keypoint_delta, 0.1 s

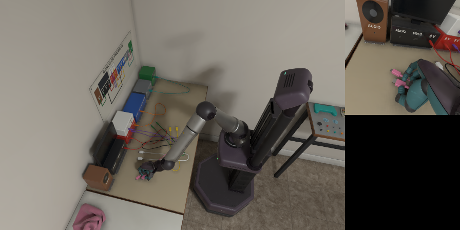R -176 1218 500, -24 92 -29, -79 -2 61, 5, tips 18 33 107, 18 61 107, 7 44 64, -10 42 57, -22 42 51. Base. Camera 1220, 0 78 63, 100 0 0

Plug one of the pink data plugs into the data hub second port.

R501501502504500497496500504t499495500i499505500m500499501r500500501l500500501 B500500500
